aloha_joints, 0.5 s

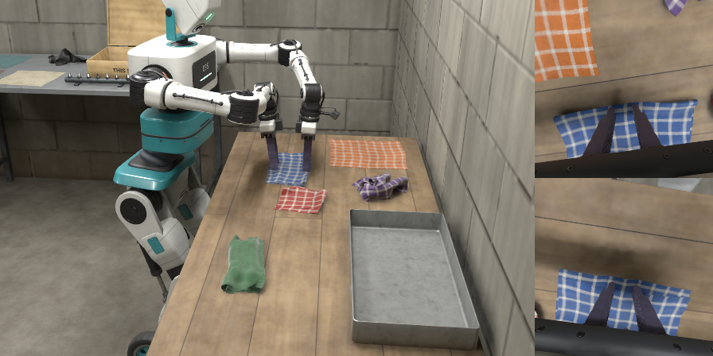R joints 85 5 -97 103 75 -83 89, 369 53 18, 14 2 -99, -18 98 0, 36. L joints 91 20 -103 86 94 -78 -105, 478 71 17, -4 0 -100, 18 -98 0, 34. Torso joints 334. Base. Camera 914 -1910 876, -25 88 -41, 96 28 0
[1.588, 0.349, -1.797, 1.493, 1.646, -1.367, -1.835, 0.26, 1.487, 0.093, -1.699, 1.804, 1.316, -1.456, 1.558, 0.28, 0.334, 0.000, 0.000, 0.000]

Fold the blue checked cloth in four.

[1.582, 0.350, -1.802, 1.499, 1.632, -1.357, -1.827, 0.26, 1.478, 0.093, -1.706, 1.795, 1.308, -1.448, 1.553, 0.27, 0.334, 0.000, 0.000, 0.000]
